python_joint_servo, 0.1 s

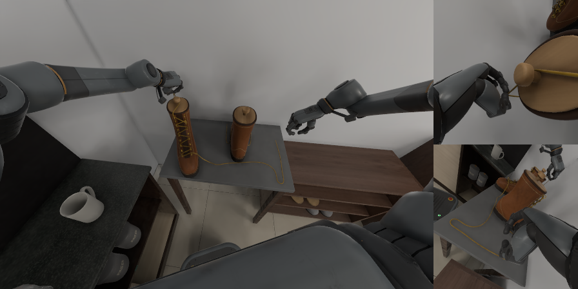R joints -63 131 9 76 8 62 57, 469 -481 168, 0 -1 -100, 35 93 -1, 4, tips 18 32 108, 25 61 109, 6 43 75, -13 40 67. L joints 104 34 -124 56 -23 11 113, 793 8 268, 56 14 -81, -44 89 -15, 0, tips 18 -39 108, 24 -50 109, 6 -45 65, -13 -42 58. Torso joints 633. Base. Camera 123 -21 629, 62 -17 -76, -27 -96 0
right.servo_j([-1.093, 2.290, 0.161, 1.326, 0.141, 1.090, 0.996])
right.gripper.move(0.004)
right.move_thumb(0.018, 0.032, 0.108)
right.move_index(0.025, 0.061, 0.109)
right.move_middle(0.006, 0.043, 0.075)
right.move_ring(-0.013, 0.040, 0.067)
left.servo_j([1.822, 0.593, -2.165, 0.977, -0.401, 0.197, 1.973])
left.gripper.move(0.000)
left.move_thumb(0.018, -0.039, 0.108)
left.move_index(0.024, -0.050, 0.109)
left.move_middle(0.006, -0.045, 0.065)
left.move_ring(-0.013, -0.042, 0.058)
torso.move(0.633)
base.move(0.000, 0.000, 0.000)

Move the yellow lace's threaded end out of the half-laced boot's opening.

right.servo_j([-1.099, 2.295, 0.164, 1.323, 0.146, 1.091, 0.995])
right.move_ring(-0.013, 0.040, 0.066)
left.servo_j([1.807, 0.585, -2.155, 0.949, -0.394, 0.211, 1.961])
left.move_thumb(0.018, -0.043, 0.106)
left.move_index(0.024, -0.046, 0.107)
left.move_ring(-0.013, -0.041, 0.058)
